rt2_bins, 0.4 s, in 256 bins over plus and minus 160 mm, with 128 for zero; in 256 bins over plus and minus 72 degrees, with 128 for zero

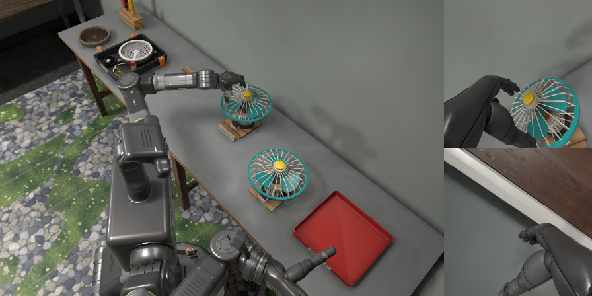R 397 -347 678, 99 3 12, 3 -100 3, 96, tips 15 -12 123, 21 106 124, 4 106 125, -13 107 122, -28 104 102. L 361 575 283, 22 18 -96, -77 -57 -28, 88, tips 15 5 125, 24 -99 126, 7 -99 125, -10 -41 66, -22 -39 60. Base. Camera 155 -478 1298, 9 59 -80, 99 -13 1

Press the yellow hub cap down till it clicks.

1 128 128 128 128 128 128 0 128 128 128 128 128 128 128 128 128 128 128 128 128 128 128 128 128 128 128 128 128 21 128 128 128 128 128 128 128 128 128 128 128 128 128 128 128 128 128 128
